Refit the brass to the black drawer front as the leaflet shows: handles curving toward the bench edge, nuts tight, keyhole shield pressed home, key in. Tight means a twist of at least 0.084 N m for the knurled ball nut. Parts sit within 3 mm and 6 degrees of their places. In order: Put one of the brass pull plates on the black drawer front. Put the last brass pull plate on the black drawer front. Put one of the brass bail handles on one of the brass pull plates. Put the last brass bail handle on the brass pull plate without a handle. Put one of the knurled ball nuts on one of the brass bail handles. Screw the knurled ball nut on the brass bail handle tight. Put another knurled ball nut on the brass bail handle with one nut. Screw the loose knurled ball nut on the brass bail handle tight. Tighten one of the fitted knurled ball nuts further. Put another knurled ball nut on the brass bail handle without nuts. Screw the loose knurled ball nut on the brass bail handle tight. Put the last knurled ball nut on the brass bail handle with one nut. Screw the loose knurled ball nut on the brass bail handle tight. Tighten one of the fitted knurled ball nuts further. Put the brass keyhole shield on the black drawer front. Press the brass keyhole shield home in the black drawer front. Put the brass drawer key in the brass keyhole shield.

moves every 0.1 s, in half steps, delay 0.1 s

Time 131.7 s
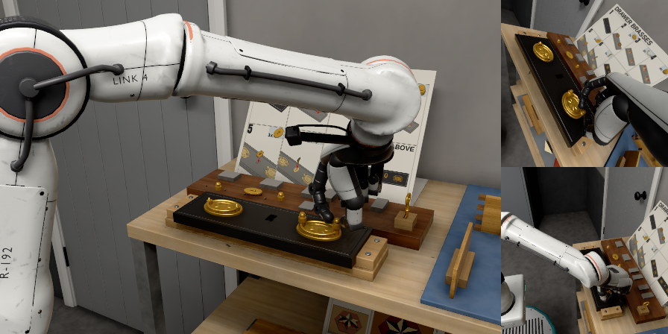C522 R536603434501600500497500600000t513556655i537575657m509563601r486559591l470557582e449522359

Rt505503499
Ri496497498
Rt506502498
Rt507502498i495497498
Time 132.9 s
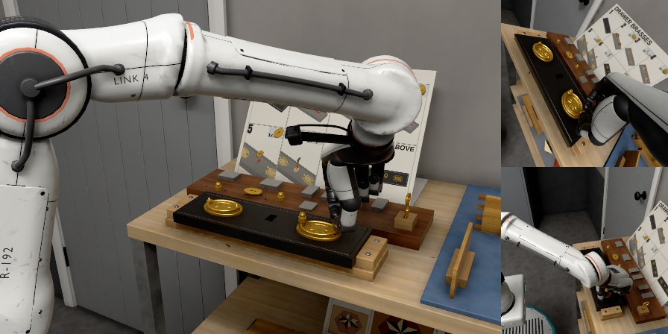C522 R536603434501600500497500600001t525550654i526581657m509563602r486559591l470557582e449522359

Rt493498500i505501500
Rt489503500i510498500
Rt488506500i511495500
Rt493506500i507494500
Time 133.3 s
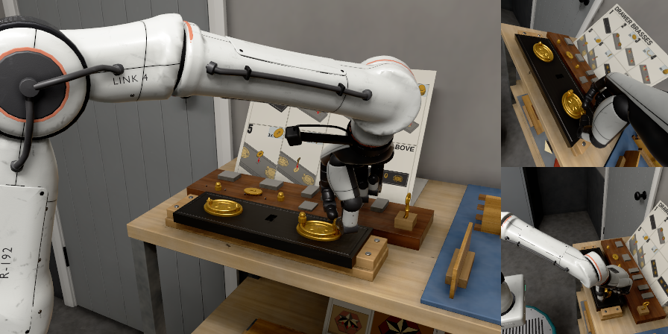C522 R536603434501600500497500600002t516549654i534582657m509563601r486559591l470557582e449522359

Rt499506500i501494499
Rt504506499i496494498
Rt505506499i495494498
Rt505503499
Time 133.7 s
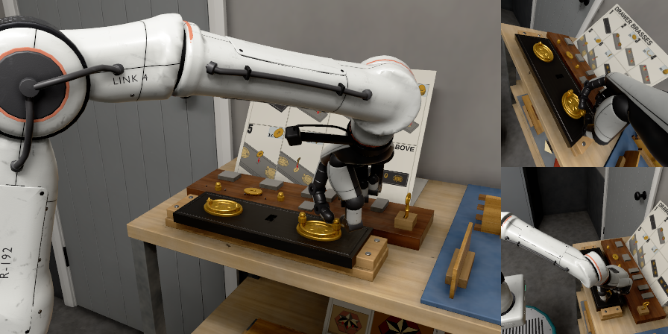C522 R536603434501600500497500600000t513556654i536576656m509563602r486559591l470557582e449522359

Ri497496498
Rt506502499i496497498
Rt507502499
Rt509502498i496497497
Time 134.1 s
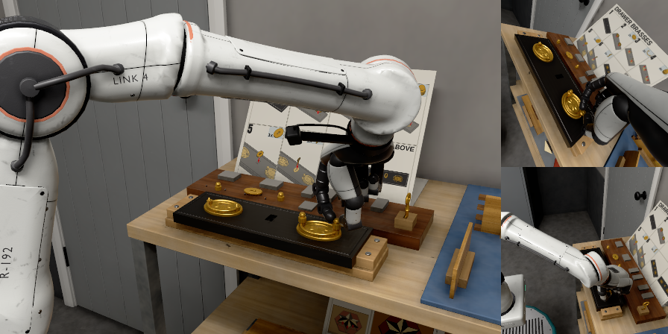C522 R536603434501600500497500600000t514555655i533577658m509563601r486559591l470557582e449522359

Rt509503498i496497497
Rt508503497i495496497
Rt507504498
Rt506504498i498496498
